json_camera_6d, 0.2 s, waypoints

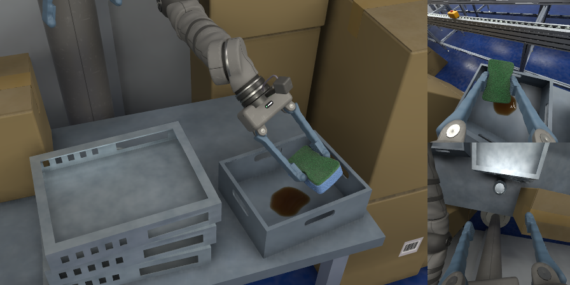R -248 -255 927, 0 74 67, -78 42 -46, 124. L 184 41 935, 63 78 7, -74 62 -26, 49. Camera 797, 0 -74 -67
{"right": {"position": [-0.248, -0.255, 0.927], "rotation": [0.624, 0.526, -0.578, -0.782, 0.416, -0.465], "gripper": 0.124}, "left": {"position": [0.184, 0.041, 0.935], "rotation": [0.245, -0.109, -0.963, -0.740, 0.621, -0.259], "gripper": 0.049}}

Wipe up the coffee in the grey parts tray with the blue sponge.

{"right": {"position": [-0.248, -0.255, 0.927], "rotation": [0.624, 0.526, -0.578, -0.782, 0.417, -0.464], "gripper": 0.124}, "left": {"position": [0.186, 0.030, 0.938], "rotation": [0.473, -0.052, -0.879, -0.769, 0.463, -0.441], "gripper": 0.047}}
